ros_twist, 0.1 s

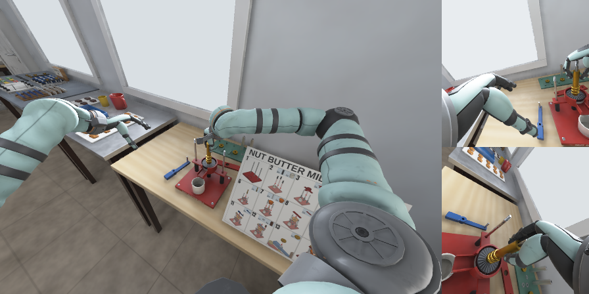R 514 -284 1033, 5 -1 -100, 98 -21 5, 16, tips 12 23 105, 20 53 106, 6 51 105. L 602 -67 1108, -17 -48 -86, -79 59 -17, 81, tips 13 9 103, 20 -87 105, 5 -88 106. Base. Head -34 34. Camera 118 -51 1411, 63 -46 -63, -55 -83 5

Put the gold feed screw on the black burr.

right_twist: {linear: {x: 0.000, y: 0.000, z: 0.000}, angular: {x: 0.00, y: 0.00, z: 0.00}}
right_gripper: {position: 0.032}
right_thumb: {thumb_x: -0.004, thumb_y: 0.013, thumb_z: 0.000}
right_index: {index_x: 0.000, index_y: 0.000, index_z: 0.000}
right_middle: {middle_x: 0.000, middle_y: 0.000, middle_z: 0.000}
left_twist: {linear: {x: 0.000, y: 0.000, z: 0.000}, angular: {x: 0.00, y: 0.00, z: 0.00}}
left_gripper: {position: 0.081}
left_thumb: {thumb_x: 0.000, thumb_y: 0.000, thumb_z: 0.000}
left_index: {index_x: 0.000, index_y: 0.000, index_z: 0.000}
left_middle: {middle_x: 0.000, middle_y: 0.000, middle_z: 0.000}
cmd_vel: {linear: {x: 0.000, y: 0.000}, angular: {z: 0.00}}
head: {pan: 0.00, tilt: 0.00}
